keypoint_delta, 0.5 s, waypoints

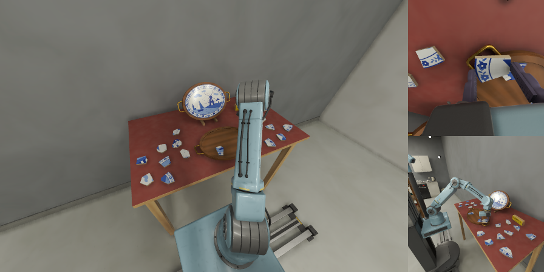R 300 562 662, 0 100 0, -9 0 -100, 56. Base. Camera 624, 0 70 72, 100 0 0

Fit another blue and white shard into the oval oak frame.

R467508491552500468451501533
